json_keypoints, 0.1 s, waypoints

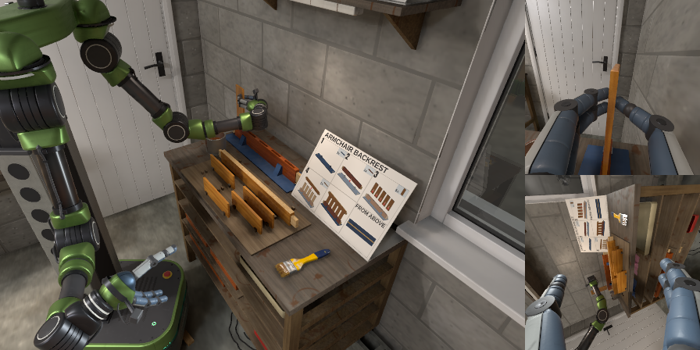R 402 -459 218, 65 67 -35, -29 -21 -93, 126, tips 0 -75 146, 12 74 147, -12 74 147. L 545 548 243, -60 80 1, 80 60 0, 3, tips 0 10 144, 12 -10 147, -12 -10 147. Base. Camera 640 -993 901, 0 81 -59, 100 0 0
{"right": {"points": [324.5, -539.7, 260.6, 423.6, -443.5, 286.3, 381.0, -474.1, 149.9], "thumb": [0.0, -74.9, 145.6], "index": [11.5, 73.7, 146.7], "middle": [-11.5, 73.7, 146.7]}, "left": {"points": [617.8, 451.9, 242.2, 554.3, 554.4, 243.5, 536.2, 540.7, 243.5], "thumb": [0.0, 9.9, 144.1], "index": [11.5, -10.0, 146.6], "middle": [-11.5, -9.8, 146.9]}, "base": [0.0, 0.0, 0.000]}

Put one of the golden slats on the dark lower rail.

{"right": {"points": [325.0, -540.5, 260.8, 424.0, -444.1, 286.3, 381.4, -475.0, 150.0], "thumb": [0.0, -74.8, 145.6], "index": [11.5, 73.6, 146.8], "middle": [-11.5, 73.6, 146.8]}, "left": {"points": [619.7, 454.3, 240.1, 553.0, 554.5, 241.4, 537.3, 542.1, 241.4], "thumb": [0.0, -9.1, 135.1], "index": [11.5, 8.0, 137.6], "middle": [-11.5, 11.2, 136.9]}, "base": [0.1, 0.4, 0.001]}
